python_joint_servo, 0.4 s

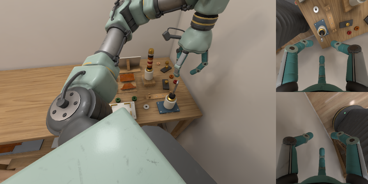R joints 107 127 -93 141 -136 132 56, 124 -491 114, 0 0 -100, 0 100 0, 56, tips 0 -36 147, 31 18 147, -31 18 147. L joints 105 44 -73 113 -124 142 84, 409 208 284, 0 0 -100, 42 91 0, 55, tips 0 36 146, 31 -18 147, -31 -18 146. Torso joints 364. Base. Head 52 51. Camera 70 59 544, 39 50 -77, 79 -61 0
right.servo_j([1.865, 2.212, -1.619, 2.455, -2.382, 2.305, 0.978])
right.gripper.move(0.056)
right.move_thumb(0.000, -0.036, 0.147)
right.move_index(0.031, 0.018, 0.147)
right.move_middle(-0.031, 0.018, 0.147)
left.servo_j([1.825, 0.769, -1.279, 1.981, -2.165, 2.472, 1.473])
left.gripper.move(0.055)
left.move_thumb(0.000, 0.036, 0.146)
left.move_index(0.031, -0.018, 0.147)
left.move_middle(-0.031, -0.018, 0.146)
torso.move(0.364)
base.move(0.000, 0.000, 0.000)
head.move(0.909, 0.884)

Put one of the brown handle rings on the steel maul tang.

right.servo_j([1.863, 2.225, -1.603, 2.474, -2.379, 2.312, 0.978])
right.move_index(0.032, 0.018, 0.147)
right.move_middle(-0.032, 0.018, 0.147)
left.servo_j([1.825, 0.786, -1.269, 2.001, -2.159, 2.473, 1.477])
left.move_middle(-0.030, -0.018, 0.146)
base.move(-0.025, 0.017, 0.087)
